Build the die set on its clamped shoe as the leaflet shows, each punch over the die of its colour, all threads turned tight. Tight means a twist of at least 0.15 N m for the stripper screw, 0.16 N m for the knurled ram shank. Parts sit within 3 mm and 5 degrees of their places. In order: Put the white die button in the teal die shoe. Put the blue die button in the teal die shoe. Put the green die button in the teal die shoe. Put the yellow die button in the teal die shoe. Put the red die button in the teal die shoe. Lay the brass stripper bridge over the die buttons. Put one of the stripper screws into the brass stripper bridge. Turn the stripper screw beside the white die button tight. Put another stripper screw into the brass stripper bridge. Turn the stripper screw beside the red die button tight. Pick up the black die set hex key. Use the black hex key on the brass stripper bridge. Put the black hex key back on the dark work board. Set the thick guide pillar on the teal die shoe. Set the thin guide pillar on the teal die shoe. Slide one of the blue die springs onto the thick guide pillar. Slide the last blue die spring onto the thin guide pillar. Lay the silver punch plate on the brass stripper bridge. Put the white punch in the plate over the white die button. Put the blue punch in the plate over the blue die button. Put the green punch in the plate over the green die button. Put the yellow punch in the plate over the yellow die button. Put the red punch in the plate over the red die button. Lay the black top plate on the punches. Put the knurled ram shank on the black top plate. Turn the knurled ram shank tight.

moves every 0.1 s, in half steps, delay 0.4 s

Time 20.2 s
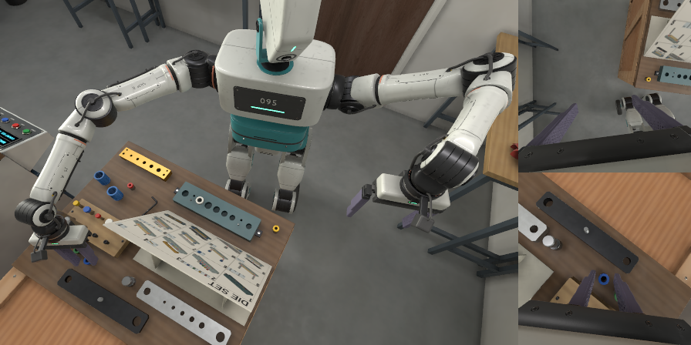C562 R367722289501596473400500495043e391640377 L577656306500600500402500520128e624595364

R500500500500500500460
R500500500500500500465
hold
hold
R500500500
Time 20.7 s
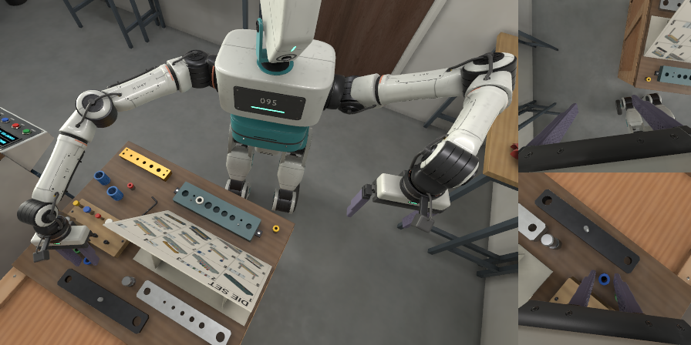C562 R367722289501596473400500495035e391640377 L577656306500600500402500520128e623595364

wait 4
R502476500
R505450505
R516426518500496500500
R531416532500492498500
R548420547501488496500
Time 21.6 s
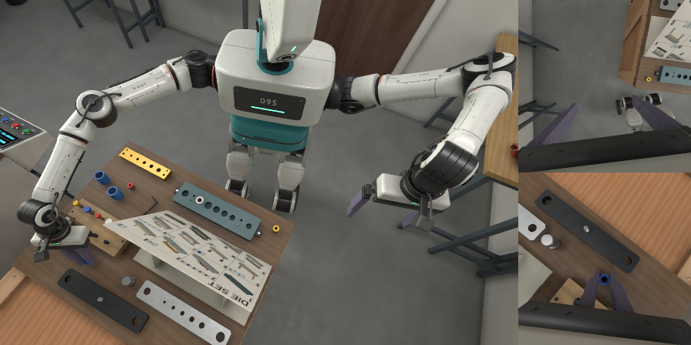C562 R367722289501596473400500495025e391640377 L577656306500600500402500520128e623595364

R558432557501486494500e473466568
R567444564501484494500e477472570
R572454567501480494500
R576462568502480492500
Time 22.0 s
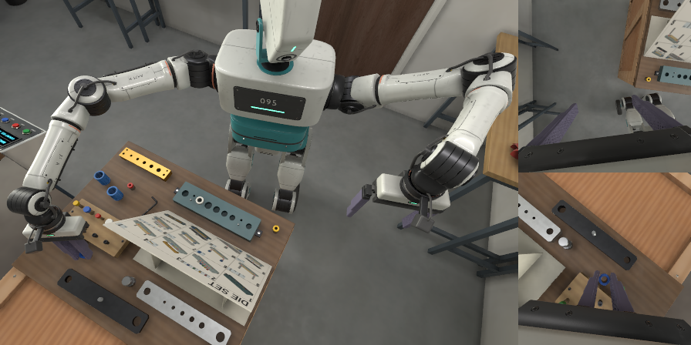C562 R371708293502596472400500492025e387632384 L577656306500600500402500520128e623595364

R580466569504478493500
R582472569504476493500
R587478566504476493500
R589484565504474493500
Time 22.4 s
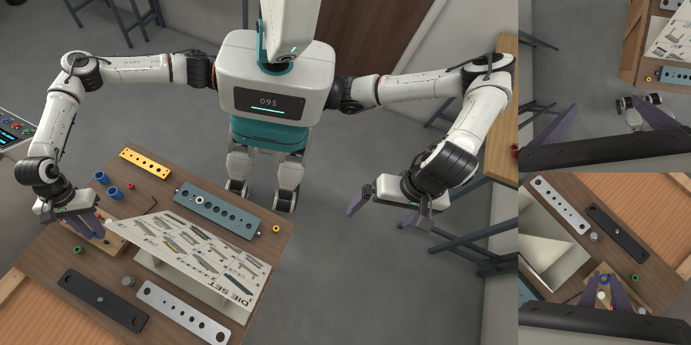C562 R385695306508596473402503480025e381627399 L577656306500600500402500520128e623595364

R592486564506472491500
R594492560506472491500
R598498555506470491500e502490500
R600506547506466491500
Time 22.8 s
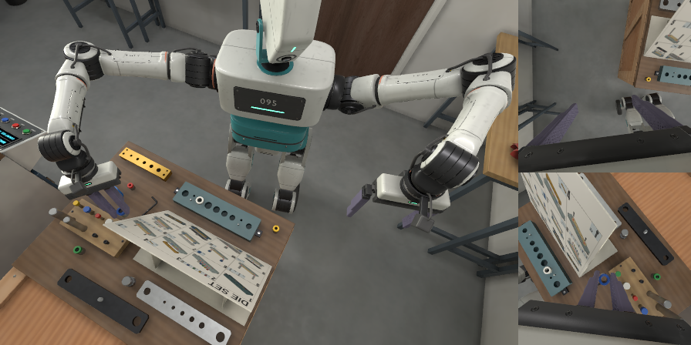C562 R403689321517596476407508464025e379629411 L577656306500600500402500520128e623595364

R600510537506464491500
R596520528506464491500
R591530516508464492500
R584544502508466492500
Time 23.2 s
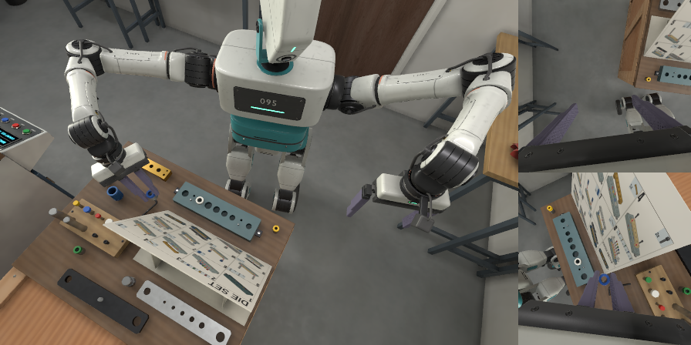C562 R424687334526595484417514446025e378629414 L577656306500600500402500520128e623595364

R576558492508468494500
R563572487505472495500e530504421
R545580484503478497500e530514429
R526570488501488496500e520522453
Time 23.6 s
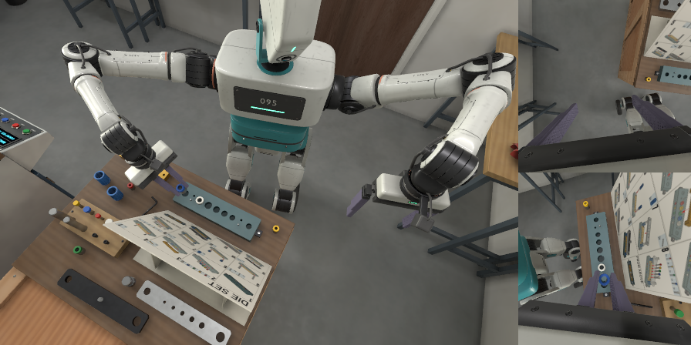C562 R445691340534594497436521426025e380626404 L577656306500600500402500520128e623595364

R510552494500496498500e507518479
R500528498
hold
hold
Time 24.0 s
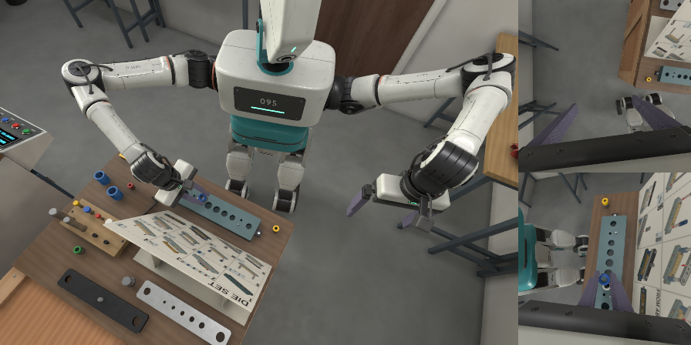C562 R459706338536593510454527416025e387627386 L577656306500600500402500520128e623595364

hold
hold
R500506500
R500512500
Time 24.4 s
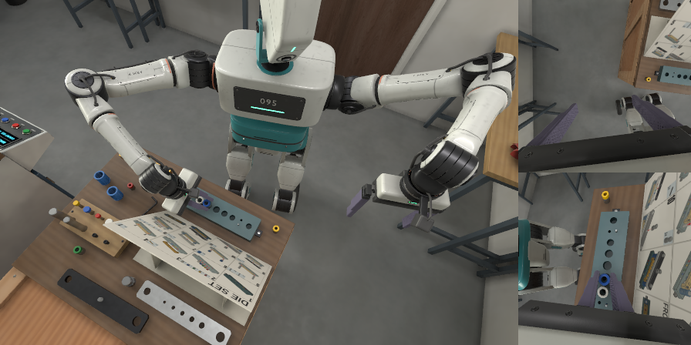C562 R460714337537592511456528415025e388629383 L577656306500600500402500520128e623595364

R500510500
R500506498
R499504498
R499502498
R499502498
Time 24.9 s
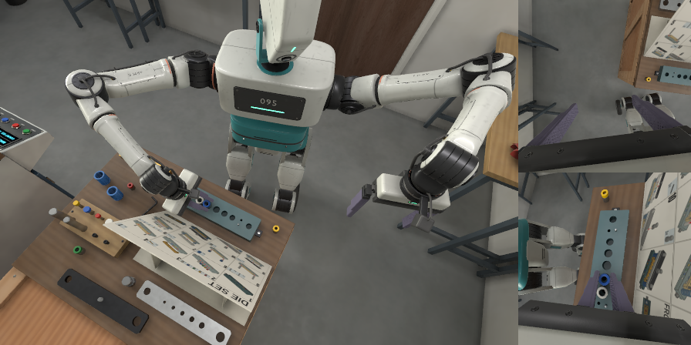C562 R460715337537592511456528415025e388630383 L577656306500600500402500520128e623595364

R499502496498500501500
R499502498485500509500
R500502502472500514500
R501502504465500516500
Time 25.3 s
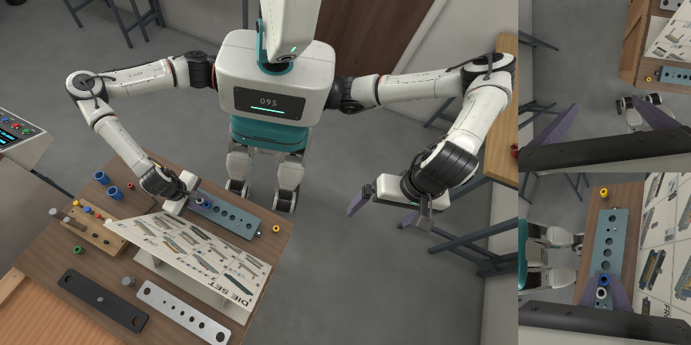C562 R460716336537592511456528415025e388630383 L577656306500600500402500520128e623595364

R501502504470500515500
R501500502482500508500
hold
hold
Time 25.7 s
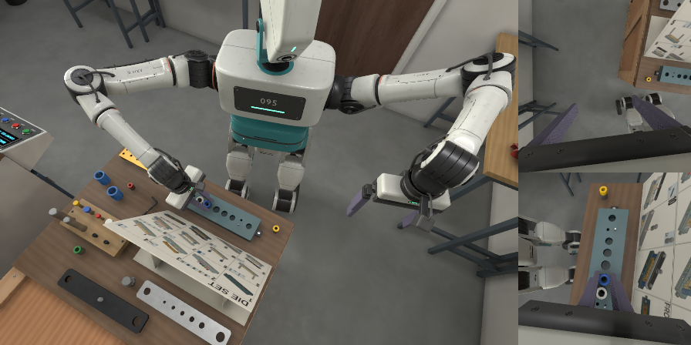C562 R460716337530595498454513412025e387628385 L577656306500600500402500520128e623595364

R500504500
R500510500
R500514500
R500512500
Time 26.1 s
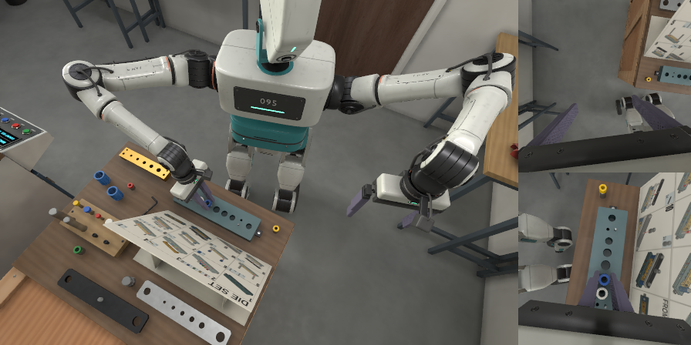C562 R460717338525596487454500411025e386627388 L577656306500600500402500520128e623595364

R500510500e506496493
R500506500e505494495
R500502500e502496499
Re500502500
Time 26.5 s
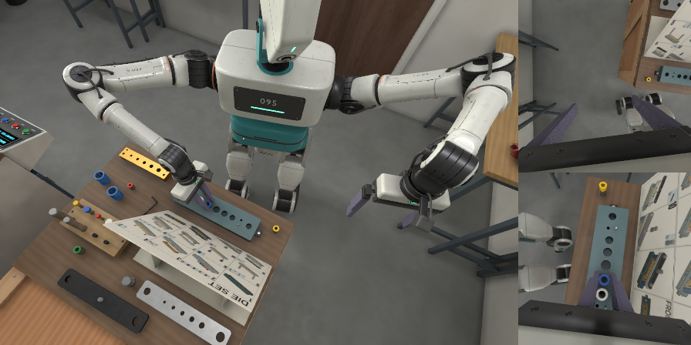C562 R460719338525596487454500411025e386627387 L577656306500600500402500520128e623595364

hold
hold
R500502500500500500510
hold
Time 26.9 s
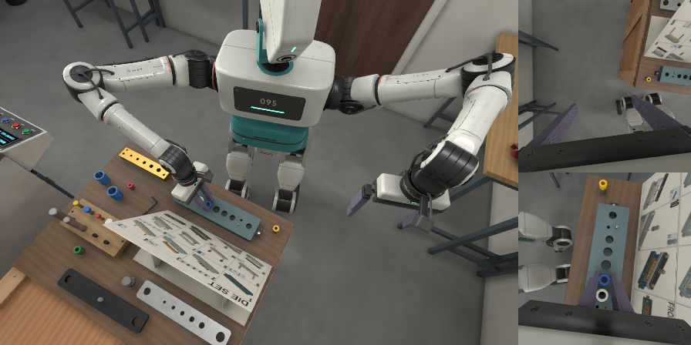C562 R460720338525596487454500411025e387627386 L577656306500600500402500520128e623595364

hold
hold
hold
hold
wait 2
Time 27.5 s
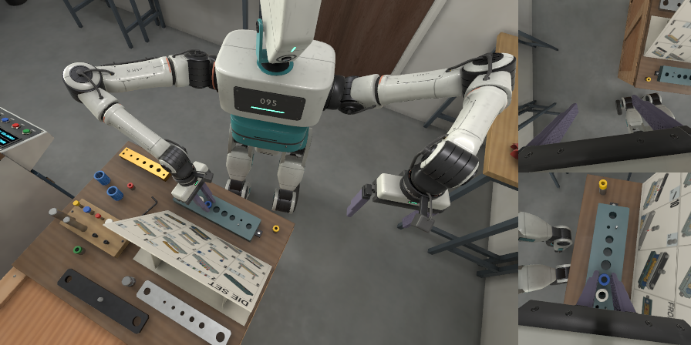C562 R460720338525596487454500411035e387627386 L577656306500600500402500520128e623595364

R498484501
R491468504500504500500
R470460513500514500500
R445462524500522500506
R426464523500528500500e463526594
R414466516502532500500
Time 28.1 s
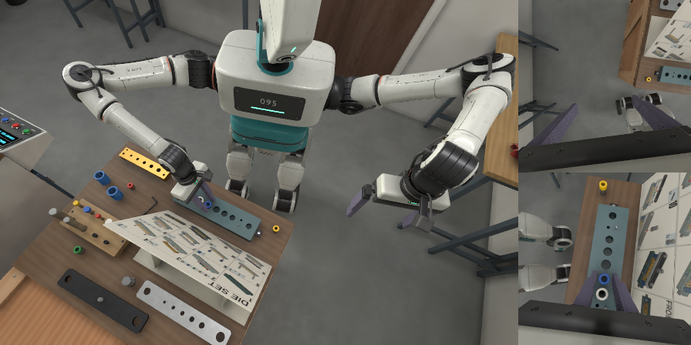C562 R460718338525596487453500412035e386627387 L577656306500600500402500520128e623595364

R406468504502534500500
R403472493500534502500
R401476484500532502500
R401480476502530500500
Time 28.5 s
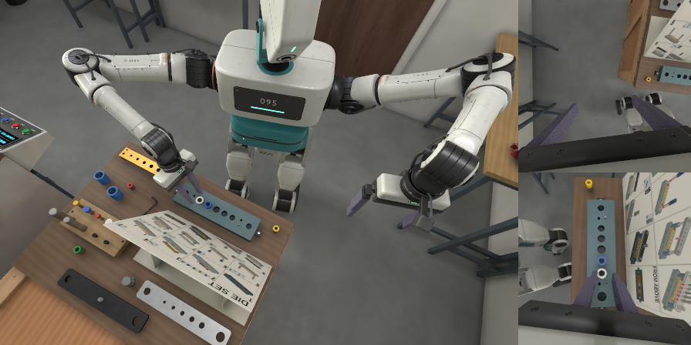C562 R447709342522596482438500421035e380629403 L577656306500600500402500520128e623595364

R405484469502530500500
R407486461500528502500
R408490457500526502500
R409492453500524502500
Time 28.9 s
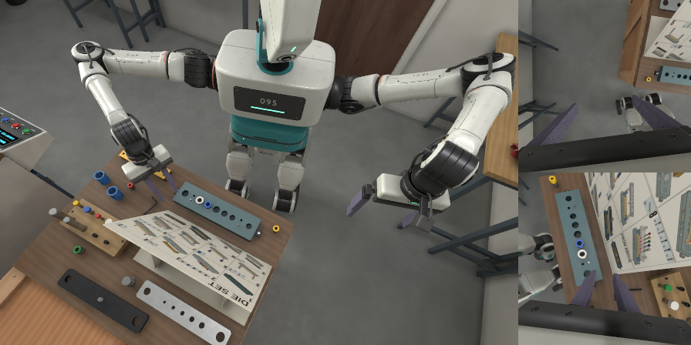C562 R426703340517596478421500439041e377635420 L577656306500600500402500520128e624595364

R409494449500524502500e503484472
R412496446500522502500e504478468
R415500444500522502500
R415504442500522502500
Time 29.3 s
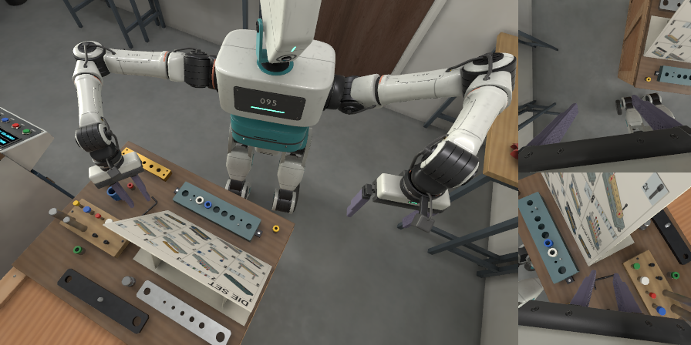C562 R405700332513596475410501457041e377637422 L577656306500600500402500520128e623595364

R416508440500520502500
R418512439500518502500
R423518438498518501500
R424526438498518501500
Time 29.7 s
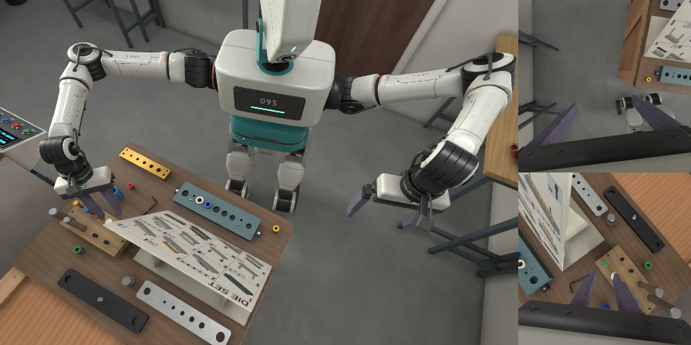C562 R386700320508596474404501473041e377633414 L577656306500600500402500520128e623595364

R430538442500516502500
R441548448500512502500
R461548466500508502500
R481542483
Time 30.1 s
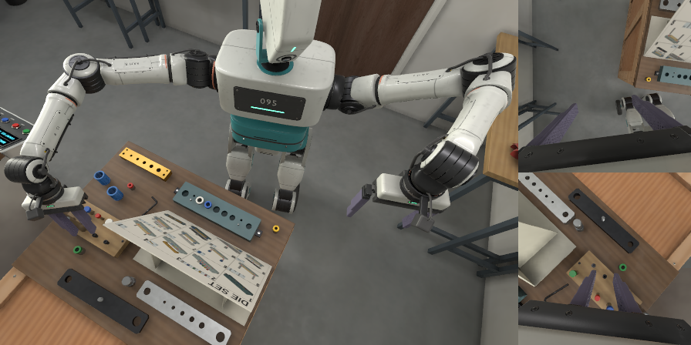C562 R368703307504596473401501487041e380631400 L577656306500600500402500520128e623595364

R494524492498502501500
hold
hold
hold
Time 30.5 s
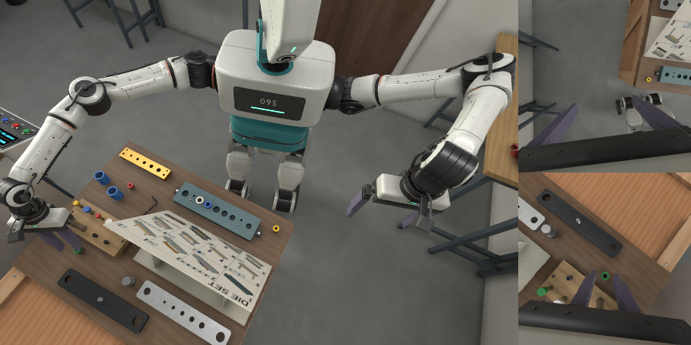C562 R357713298502596473400501495041e386636384 L577656306500600500402500520128e623595364

R500518500
R500532498
R500536498
R500530498
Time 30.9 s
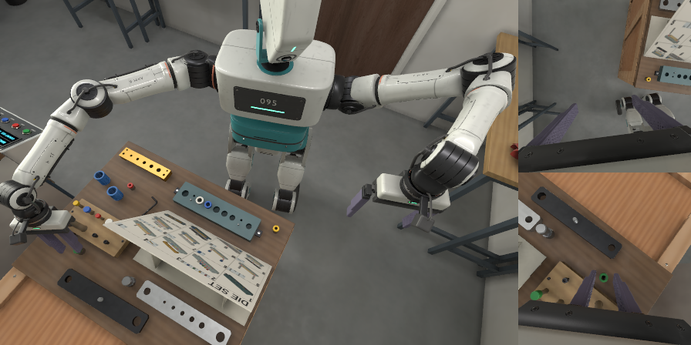C562 R356715298502596472400500495041e387638383 L577656306500600500402500520128e623595364

R500518500
R500506500
hold
R500500500500500500460
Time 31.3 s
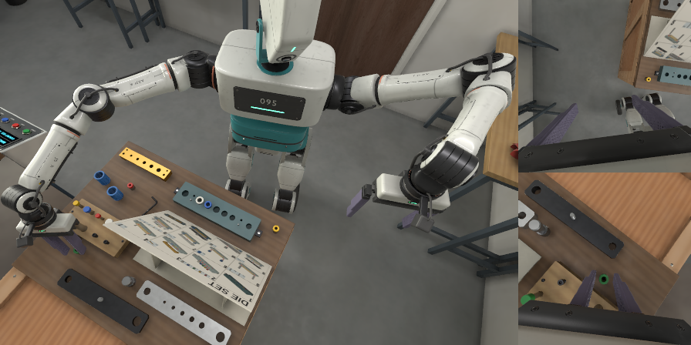C562 R356721297501596472400500495041e387640382 L577656306500600500402500520128e623595364

hold
hold
hold
hold
hold
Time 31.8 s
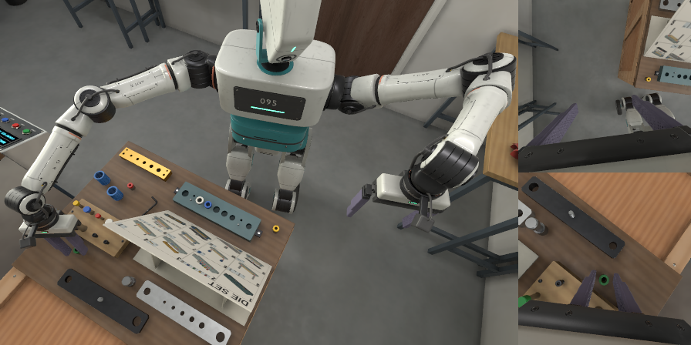C562 R356722297501596472400500495041e387642382 L577656306500600500402500520128e623595364

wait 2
R503478503
R509454506500498500500e492470517
R528438521500494498500e483456537
R549434537501490496500
R564444551501486496500
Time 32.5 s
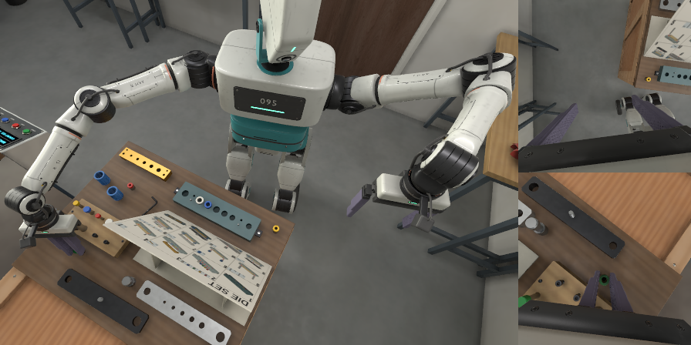C562 R356722297501596472400500495023e387642382 L577656306500600500402500520128e623595364

R575458557501484494500
R580470559501482494500
R585476558501480494500
R587480556503480495500
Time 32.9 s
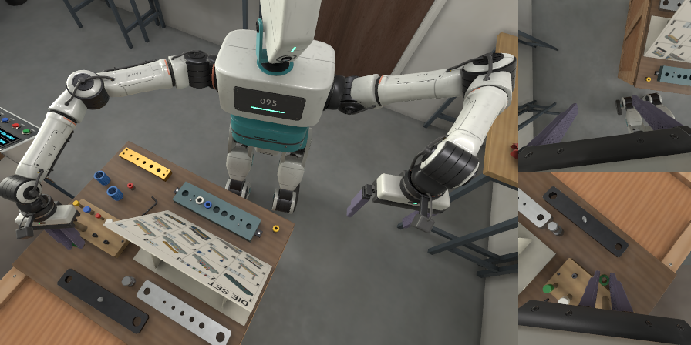C562 R362710301503596472400501491023e383633391 L577656306500600500402500520128e623595364

R590484555504480493500
R592488553504480493500
R592492553504478493500
R593496549502476492500
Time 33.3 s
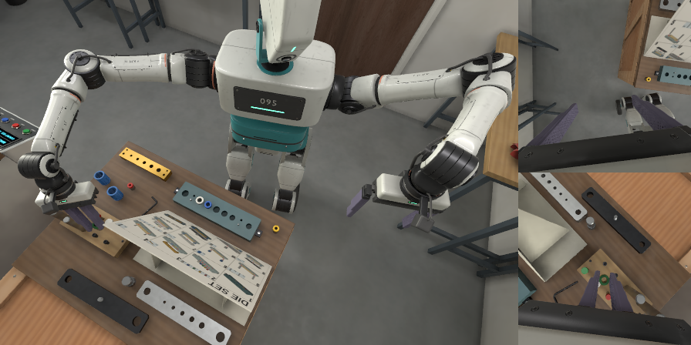C562 R379703314509596473402504478023e379632407 L577656306500600500402500520128e623595364

R596498546504476493500
R597502542504474493500e502490500
R598504536504472493500e503486488
R600504530506472493500
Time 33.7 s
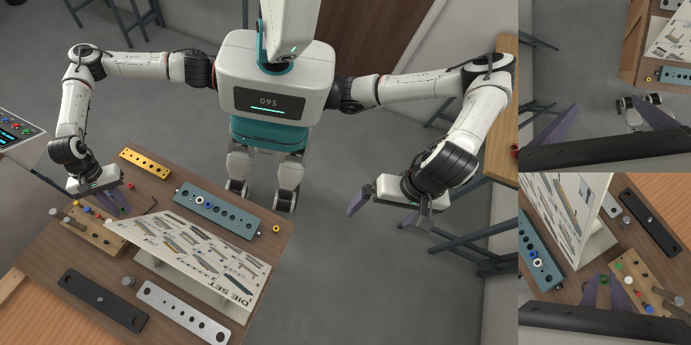C562 R399700326517596477407508464022e377634415 L577656306500600500402500520128e623595364

R603508527506472493500
R602512519506470493500
R602516511506470491500
R601520500506468491500
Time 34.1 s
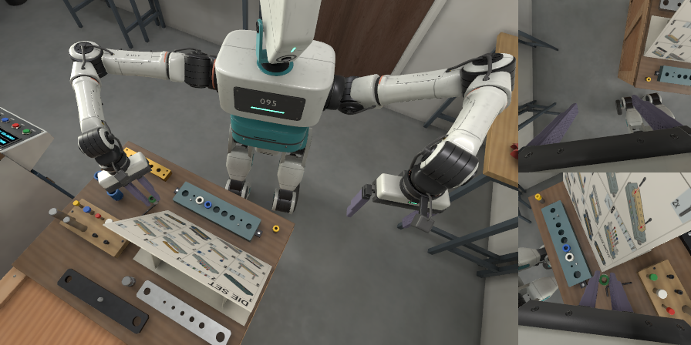C562 R420700335525595483416513447022e377633416 L577656306500600500402500520128e623595364

R597524489506468493500e533480407
R592530479506468493500
R581534472505470495500
R558534475503480495500
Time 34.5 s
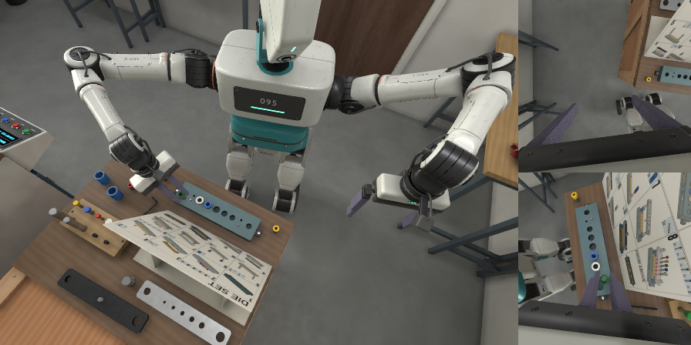C562 R443703339532594495431520430022e379630404 L577656306500600500402500520128e623595364

R533528481501488496500
R513516491
hold
R500500500500500500500
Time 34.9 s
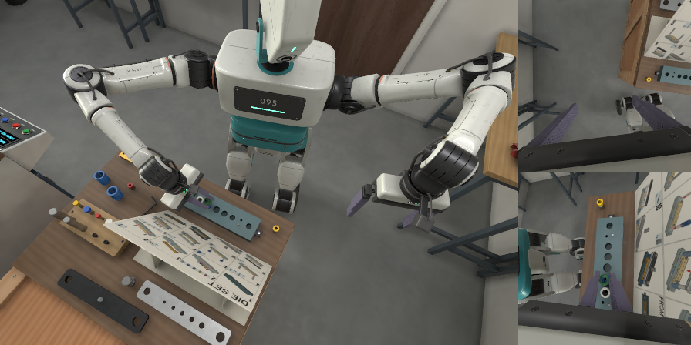C562 R463710335536593508451526417022e389628382 L577656306500600500402500520128e623595364

hold
hold
R500506500
R500512500
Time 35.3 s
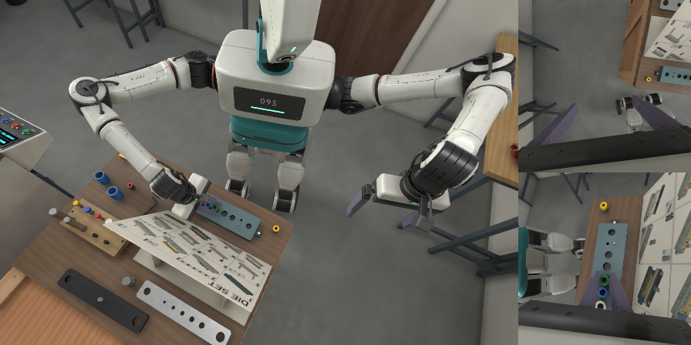C562 R468714333537592511456527415022e392630377 L577656306500600500402500520128e623595364

R498512500
R498508500
R499504498
R499504498
R499504498
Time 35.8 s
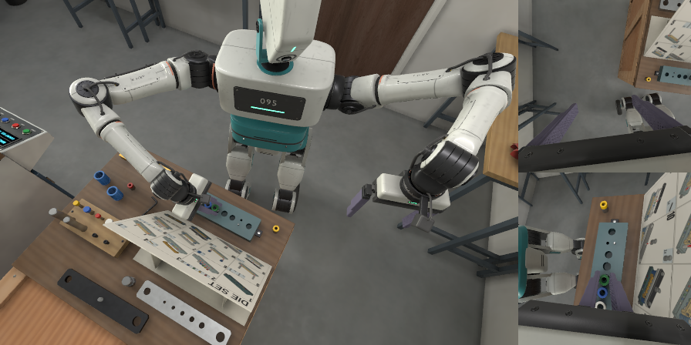C562 R468715333537592511456528414022e392631376 L577656306500600500402500520128e623595364

R497502497498500501500
R498502500485500509500
R500502502473500516500e497468514
R501504504467500517500
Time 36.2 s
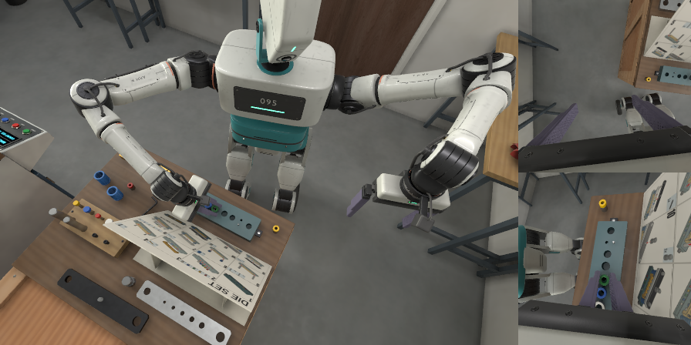C562 R468716332537592511456528415022e392631376 L577656306500600500402500520128e623595364

R501504504470500515500
R501500502482500508500
hold
R500498500500500500500
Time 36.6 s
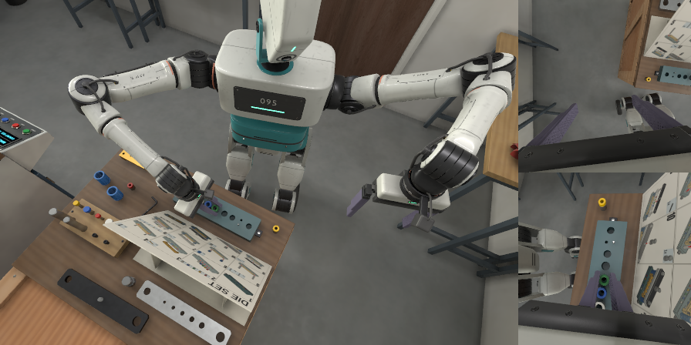C562 R468716333532595501455516412022e392628378 L577656306500600500402500520128e623595364

hold
hold
R500504500
R500512500
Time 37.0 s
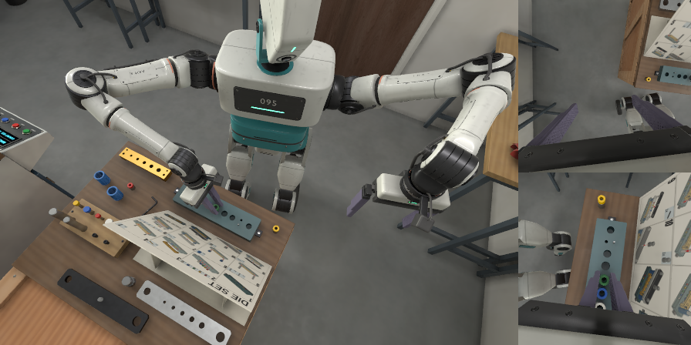C562 R468717334525596487454500411022e392625379 L577656306500600500402500520128e623595364

R500514500
R500512500
R500510500
R500506500
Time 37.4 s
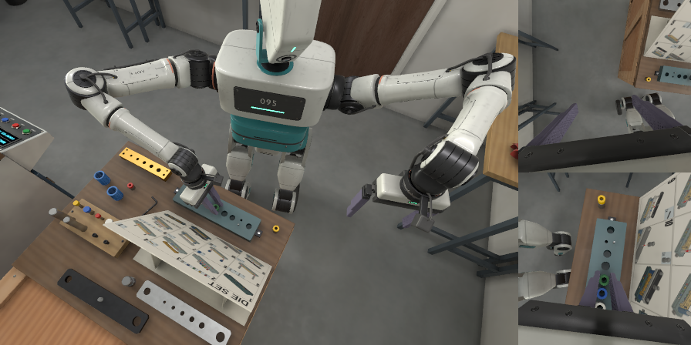C562 R468717334525596487454500411022e392625379 L577656306500600500402500520128e623595364

hold
hold
R500502500500500500510
hold
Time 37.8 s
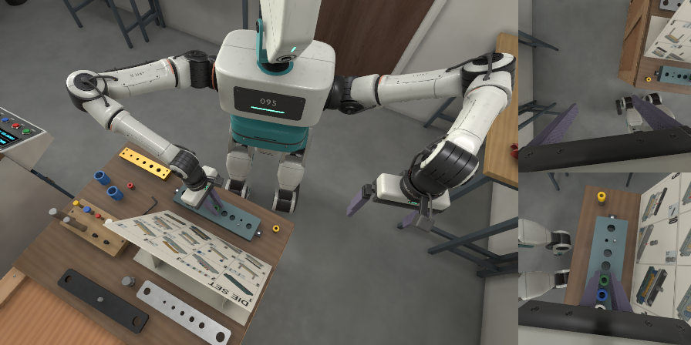C562 R468720334525596487454500411022e392626378 L577656306500600500402500520128e623595364

hold
hold
hold
hold
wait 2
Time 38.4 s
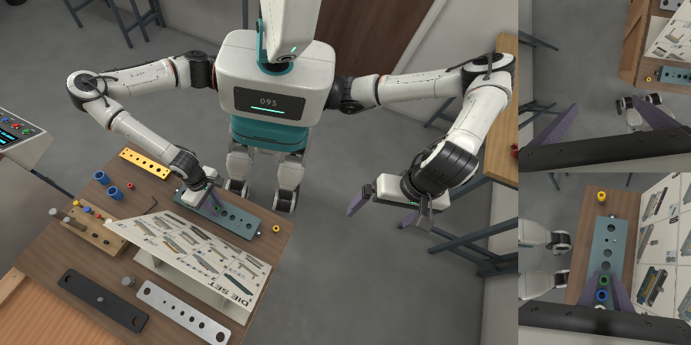C562 R468720334525596487454500411032e392626378 L577656306500600500402500520128e623595364

R502486500
R511472498501500502506
R533472490503500505500e535468467
R558480481504500509500e562468439
R576488475505500512500e583476423
R587492474505500512500e595482422
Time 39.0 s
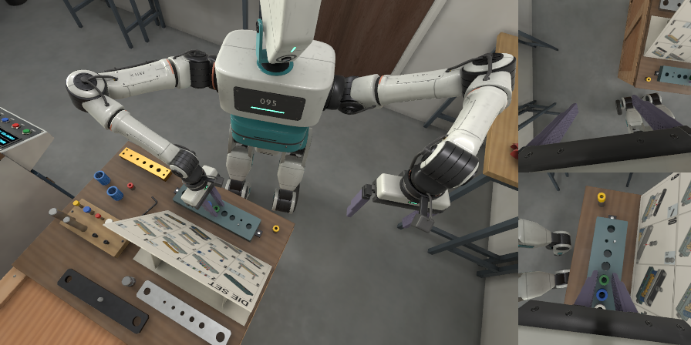C562 R468718334525596487454500411032e392626378 L577656306500600500402500520128e623595364

R591494473505500512500e604488429
R591496473507500512500e608496438
R589498472505500512500e609502448
R589500472505500512500e609508459
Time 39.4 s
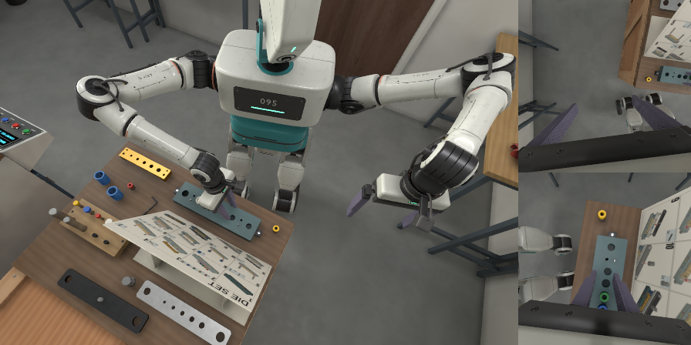C562 R482714329518598491454500411038e404620367 L577656306500600500402500520128e623595364

R587504474505500512500
R582506475506500510500
R564510481502500507500
R541512485501500504500
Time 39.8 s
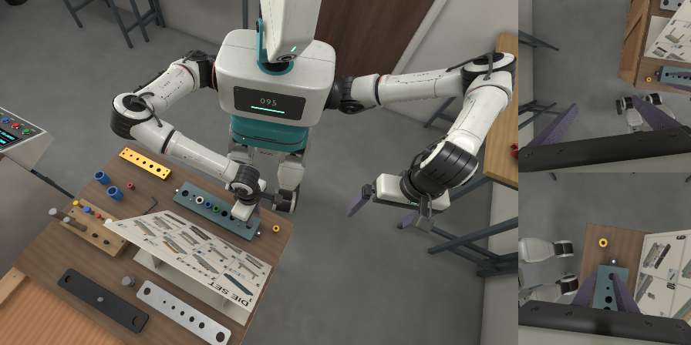C562 R502713323508600496454500411038e428619352 L577656306500600500402500520128e623595364

R518508492500500502500
R505502497
hold
hold
